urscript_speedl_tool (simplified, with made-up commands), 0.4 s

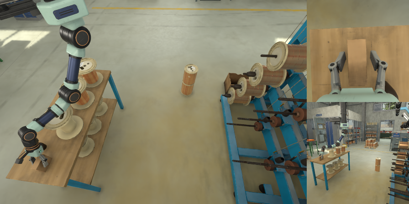R -748 962 213, -7 87 -50, -99 0 13, 64. Base. Camera 1020, -4 82 56, 100 5 0

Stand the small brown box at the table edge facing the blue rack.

speedl(in_tool([0.000, 0.000, 0.000, 0.00, 0.00, 0.00]), a=5)
rq_move(169)
set_base([0.000, 0.000, 0.000])
